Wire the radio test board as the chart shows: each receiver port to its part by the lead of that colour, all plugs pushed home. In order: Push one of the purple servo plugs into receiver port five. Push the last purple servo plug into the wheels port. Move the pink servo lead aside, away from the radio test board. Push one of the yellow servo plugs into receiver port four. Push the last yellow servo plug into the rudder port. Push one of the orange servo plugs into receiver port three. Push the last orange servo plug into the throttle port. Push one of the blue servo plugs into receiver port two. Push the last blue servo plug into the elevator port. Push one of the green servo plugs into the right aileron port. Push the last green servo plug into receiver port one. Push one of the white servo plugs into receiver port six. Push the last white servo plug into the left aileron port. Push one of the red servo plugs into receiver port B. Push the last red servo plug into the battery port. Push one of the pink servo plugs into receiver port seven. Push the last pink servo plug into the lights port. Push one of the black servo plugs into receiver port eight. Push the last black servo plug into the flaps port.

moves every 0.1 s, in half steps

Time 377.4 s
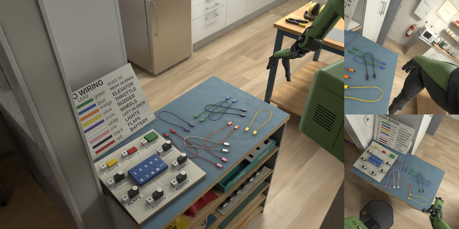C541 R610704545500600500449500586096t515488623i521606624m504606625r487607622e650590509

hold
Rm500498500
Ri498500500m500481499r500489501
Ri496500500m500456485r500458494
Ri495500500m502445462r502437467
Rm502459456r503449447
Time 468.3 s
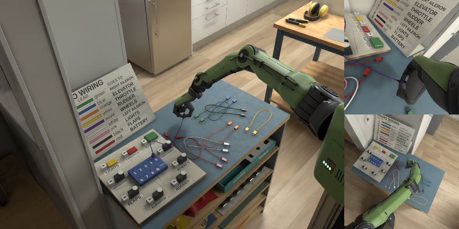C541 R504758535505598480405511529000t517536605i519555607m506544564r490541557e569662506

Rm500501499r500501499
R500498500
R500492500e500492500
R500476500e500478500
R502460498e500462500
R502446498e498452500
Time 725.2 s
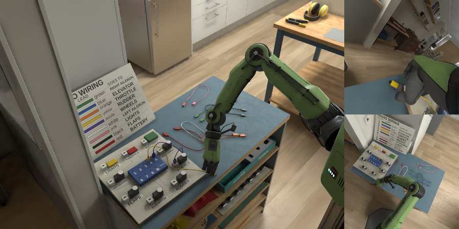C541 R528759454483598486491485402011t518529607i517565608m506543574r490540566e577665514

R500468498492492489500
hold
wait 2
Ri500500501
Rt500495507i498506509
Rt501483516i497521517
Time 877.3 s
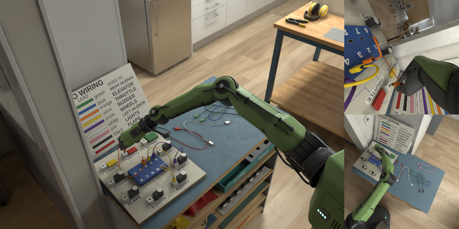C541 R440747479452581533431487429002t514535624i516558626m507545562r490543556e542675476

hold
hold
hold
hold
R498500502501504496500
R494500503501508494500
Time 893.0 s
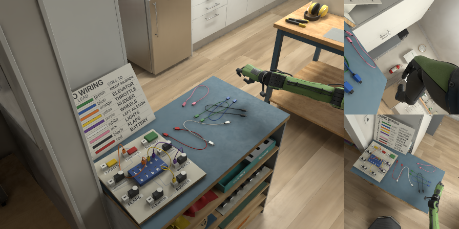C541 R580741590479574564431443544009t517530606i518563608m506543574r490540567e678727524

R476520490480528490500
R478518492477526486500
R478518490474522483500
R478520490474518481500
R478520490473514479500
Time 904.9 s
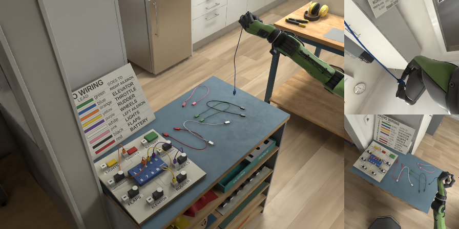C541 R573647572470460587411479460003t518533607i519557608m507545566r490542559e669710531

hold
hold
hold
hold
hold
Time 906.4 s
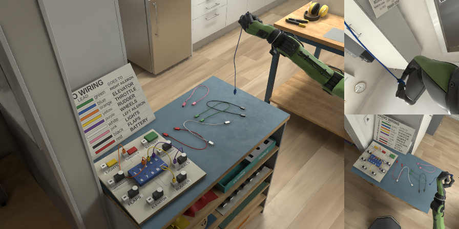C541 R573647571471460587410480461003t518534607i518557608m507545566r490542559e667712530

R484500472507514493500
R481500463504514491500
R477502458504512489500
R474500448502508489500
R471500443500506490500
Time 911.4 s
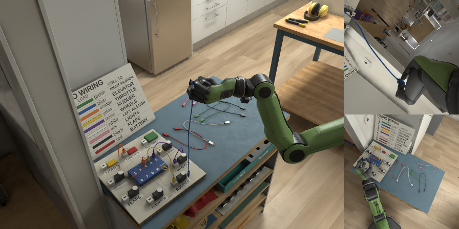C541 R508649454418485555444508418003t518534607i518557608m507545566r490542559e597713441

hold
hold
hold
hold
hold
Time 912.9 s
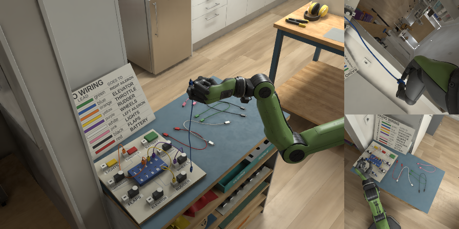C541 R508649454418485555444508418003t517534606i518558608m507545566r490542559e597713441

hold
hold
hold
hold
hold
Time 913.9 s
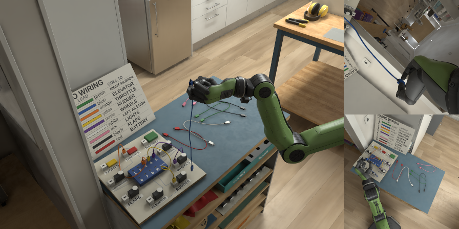C541 R508649454418485555444508418003t517534606i518558608m507545566r490542559e597713441

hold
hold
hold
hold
R503518504498500500500
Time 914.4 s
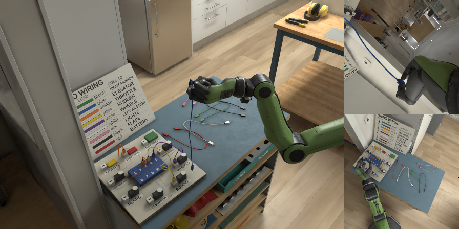C541 R509649454418485555444508418003t517534606i518558608m507545566r490542559e597713441

R510536510494502503500
R525548526492506512500
R541548543492512522500
R552544559491516528500t501503499i501496498
R560540566490518533500t501504498i501495497m500500499
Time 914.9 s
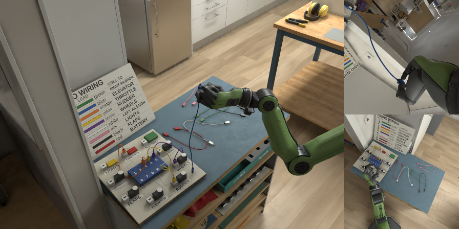C541 R516660462424478562438495422002t517534606i518558608m507545566r490542559e605729440

R563540571488518533500t501505498m500500498r500501499
R565544573486516531500i501494497m500500497r500501498
R567548573483512528500t500507497
R569554572483508526500i501493496r500501498
R569558570482504522500
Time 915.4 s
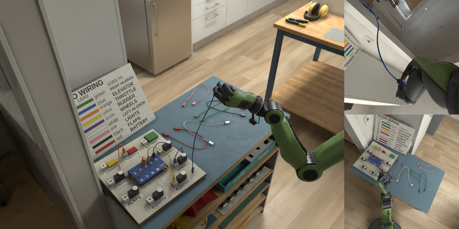C541 R534671480440470574433468433003t518533607i518557608m507545563r490543557e621748447

R568560568485498517500t501508496
R568564566485494509500
R565566561486490501500
R557566554486488491500t501507496i501495497m500501499
R548564548482488481500t501508496i501494497
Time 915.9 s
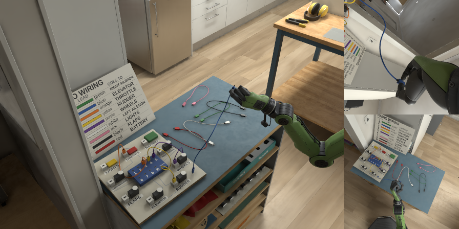C541 R552689498436479574439456434003t518533607i519557607m507545563r490543556e646760473

R539558541479492476500
R534554538475496474500t500506497i501496498
R527550535471502475500t500504498i500498499m500499501
R525546532469506476500m500499502r500499502
R521542526467508478500
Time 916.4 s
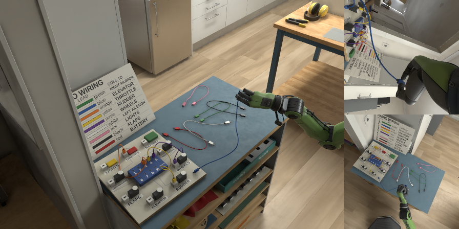C541 R560704507434511574430455444003t518533607i518557607m507544564r490543557e662756493

R521540524468510482500m500500502
R519538525468512484500
R517538523468514484500r500500501
R516536521467516486500
R516534517467518486500
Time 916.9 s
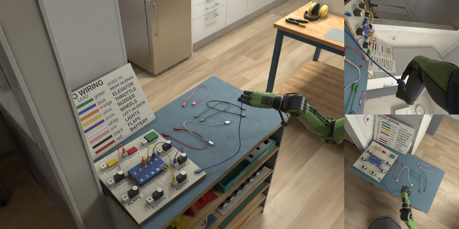C541 R565715513446541573419452467003t518533607i518557607m507545565r490542558e665753498

R516534517467518488500
R516536517467518490500
R516536517467520490500
R515534515469522490500
R513534514469522490500
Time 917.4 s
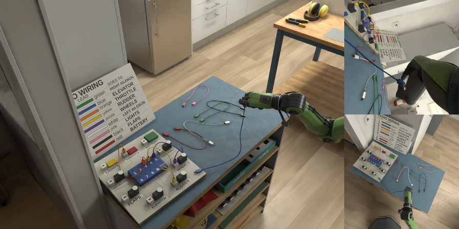C541 R570725517463566566411454495003t518533607i518557607m507545565r490542558e663752499

R513536514469522490500
R515538513469524490500
R515538513472524491500
R513538514472524491500
R513540514471526489500
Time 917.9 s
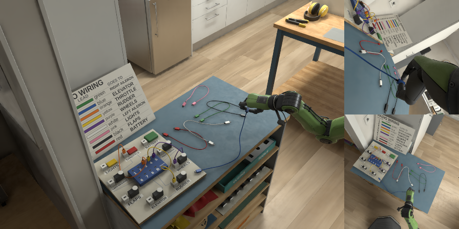C541 R574736520481584551410464525003t518533607i518557608m507545565r490542558e660752498

R513544514473526489500
R512546512473526489500
R513550514475526488500
R513556514475526488500
R515564515477528488500
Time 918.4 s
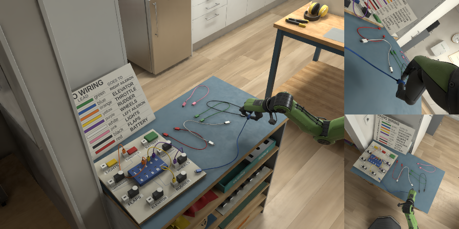C541 R578748522498594535416480550003t518533607i518557608m507545565r490542558e657752497

R518568517480526490500
R515562515484522491500
R512550512488516492500
R507528507493510495500
hold
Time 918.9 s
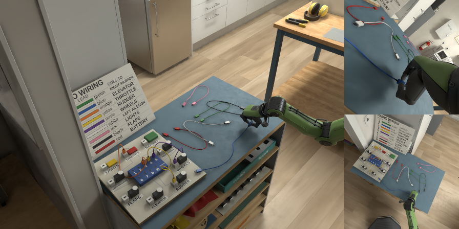C541 R582762525510597521425494566003t518533607i518557608m507545565r490542558e659753496

hold
hold
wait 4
R507502507502502500500
R515506515504502499500
R520508521506502499500
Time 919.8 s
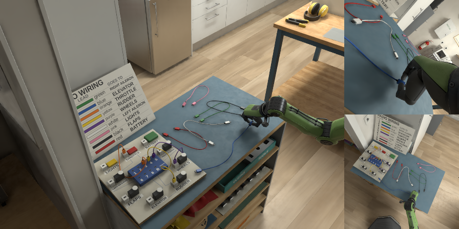C541 R583762526511597522425494566003t518533607i518557608m507545565r490542558e661753497

R520508521506502499500
R516508517504502499500t500504497i500498500m500500501
R511506512504502499500
R507502507502502500500
hold
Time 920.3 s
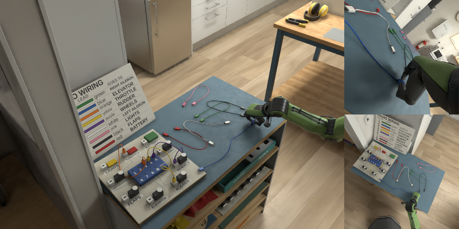C541 R587764531512596525427491567002t517534606i518558609m507545566r490542558e666752500

hold
hold
hold
hold
hold
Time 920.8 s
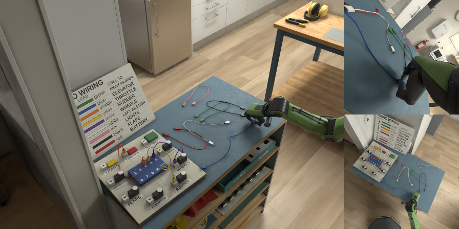C541 R587764531512596525427491568002t517534606i518558609m507545566r490542558e666752500

Rt501503499i501496498
hold
hold
hold
hold
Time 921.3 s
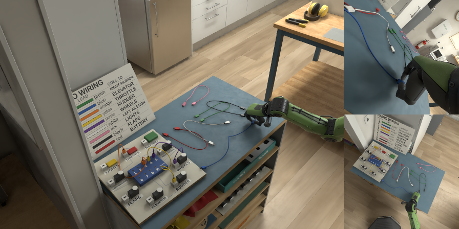C541 R587764531512596525427491568002t518534606i519558609m507545566r490542558e666752500

hold
hold
hold
hold
hold
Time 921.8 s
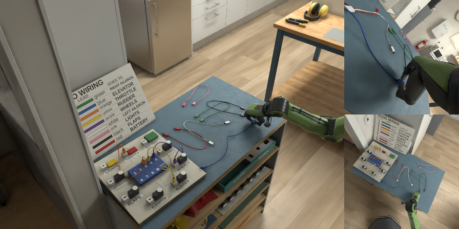C541 R587764531512596525427491568002t518534606i519558609m507545566r490542558e666752500

hold
hold
hold
hold
hold
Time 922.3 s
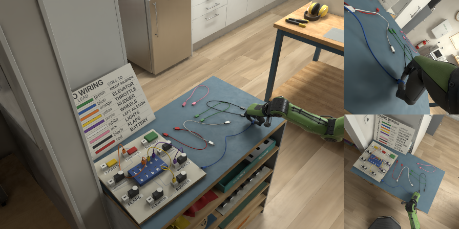C541 R587764530512596525427491568002t518534606i519558609m507545566r490542558e666752500

hold
hold
hold
Rt500502499i501496497
hold
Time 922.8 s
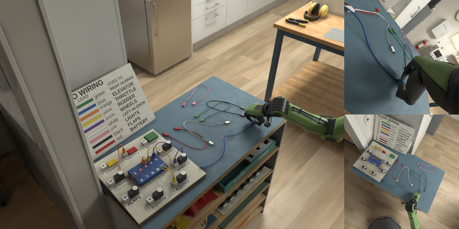C541 R587764531512596525427491568002t518534606i519558609m507545566r490542558e666752500

hold
hold
hold
hold
hold
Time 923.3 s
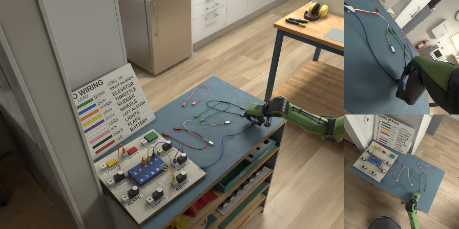C541 R587764531512596525427491568002t518534606i519557608m507545566r490542558e666752500

hold
hold
R500504500
R500508498
R500510498
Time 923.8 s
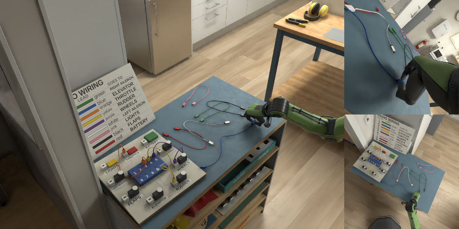C541 R587765531512596525427491568002t518534606i519557608m507545566r490542558e666752500

R498508498500500500500
hold
R500504500500500500500t501503499
R500502500t501504499i500494497m500500499r500500499
R500502500m500500498r500500498
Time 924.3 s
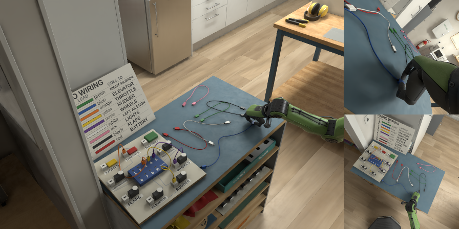C541 R587766530512596525427491567002t517534606i519558608m507545566r490542558e666752500

Rt502505499i501493496m500500497
Rt502506498
Ri502492495r500501499
R500500500
hold
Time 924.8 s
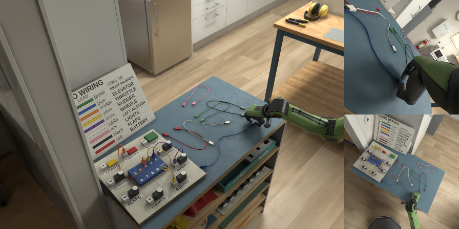C541 R587766530512596525427492567002t517534606i519558608m507545563r490543556e666752500

hold
hold
R500500500
hold
hold
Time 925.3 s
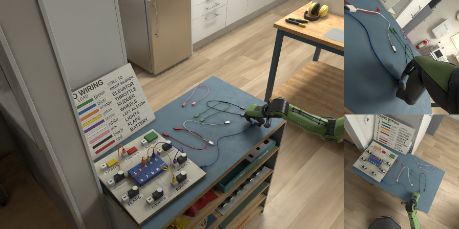C541 R587765530512596525427492567002t518534606i519558608m507545563r490543556e666752500

hold
Rt501505498i500494496
Rt500502499i500498499
Rt500499500i500501500
Rt500498500i500502500
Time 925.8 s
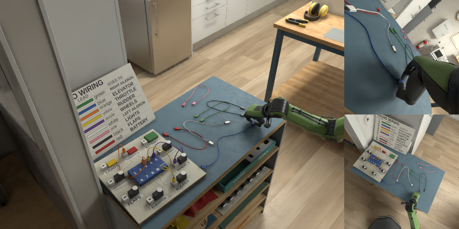C541 R587765530512596525427492567003t518534606i519558608m507545563r490543556e666752500

Rt500496500i500504500
Rt500495500i500506500m500500501
Rt500497500m500499505r500498504
Ri499503500m500498507r500499505
Rm500499507r500499505
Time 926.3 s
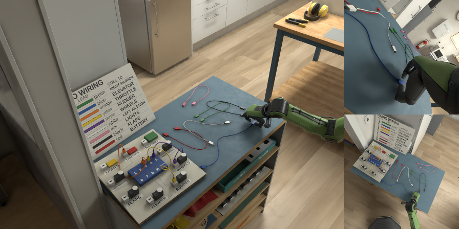C541 R587766530512596525427492567010t517529606i518564608m507543568r490542559e666752500

R500496500m500500506r500499505
R500490500r500499505
R500480500502500500500r500499504
R500474500502502500500r500499502
R500466500502502500500m499500501
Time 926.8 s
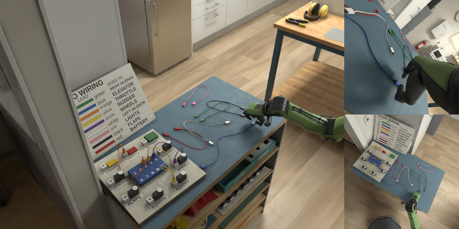C541 R587762530512596526427491568010t518529606i518565608m507543573r490541566e665752501

R500464500
R500472500502500500500
hold
hold
hold
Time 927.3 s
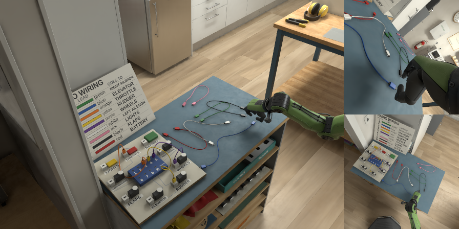C541 R587757530512596527427490568010t518529606i518565608m506543574r490540566e662750502

hold
hold
hold
hold
hold
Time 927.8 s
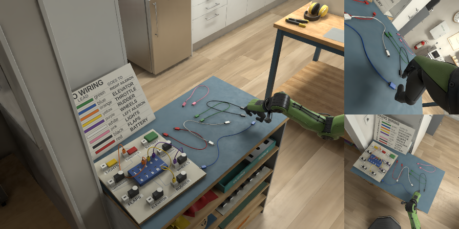C541 R587757530512596527427490568010t518529606i518565608m506543574r490540566e662750502

hold
hold
B500500502
B500500513
B500500531
R498500498 B500500549
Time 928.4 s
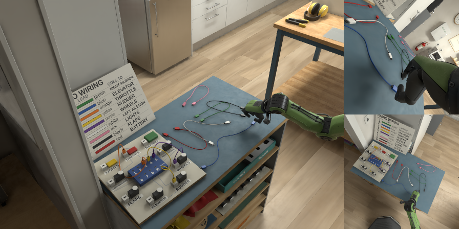C541 R584757528512596527426490566010t518529606i518565608m506543574r490540566e659750501

R497500496 B500500561
B500500566
R500498498 B500500565
B500500557
R500500500 B500500542
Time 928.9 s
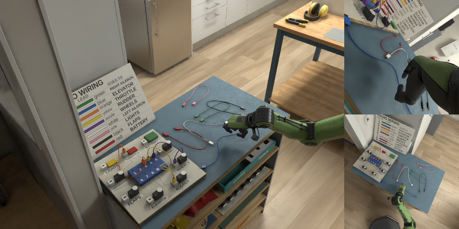C541 R558757501505596529412490547010t518529606i518565608m506543574r490540566e638750493

B500500523
hold
R502500502
hold
R500500500
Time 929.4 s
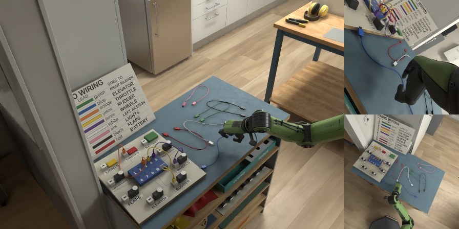C541 R554757496504596529410490544010t518529606i518565608m506543574r490540566e635750491

hold
hold
R487482486494502503500
R474466470487504509500t500503499i500497499m500500499r500500499
R464468460480510512500t500501500i499500500m500501500r500500501
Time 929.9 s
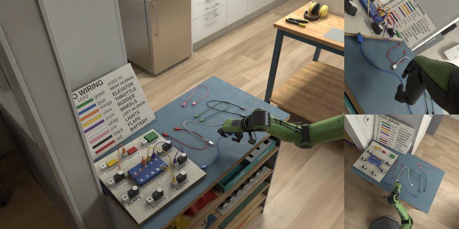C541 R553755495502596527411490545010t518529606i518565608m506543574r490540566e631750489

R463482458476514515500t500503499i500498499r500500499
R463492458472518516500t500500501i500500501m500500501r500500501
R466496460472518516500
R466498462472520516500
R466500462472520516500
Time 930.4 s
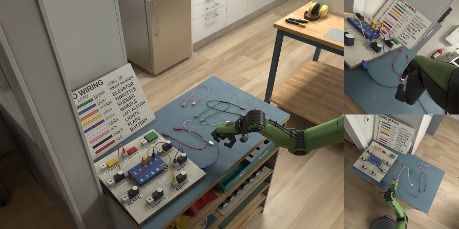C541 R542751483491600503421491560008t518530607i518564608m506543574r490540566e624751480

R466502462472520516500
R466502462472518514500
R464504460472518514500
R463508458472518514500
R463516458472518512500
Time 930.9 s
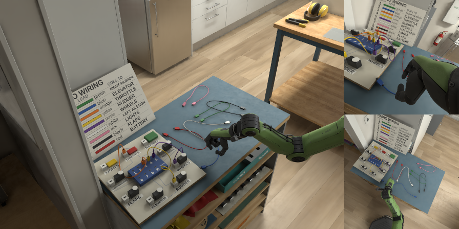C541 R532752472477595481433499574008t518530607i518564608m506543574r490540566e619751472

R461524459473516509500
R467528466479510506500
R475528474487504505500
R485518485
hold
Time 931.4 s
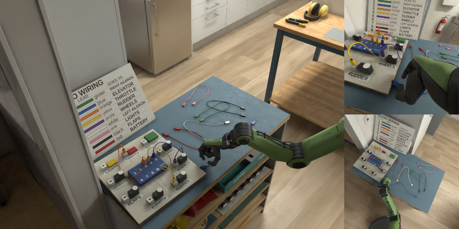C541 R525758464470590468439508579008t518530607i518564608m506543574r490540566e618753466

hold
hold
R495512495494506499500
R488522490487512498500
R490528490487510498500
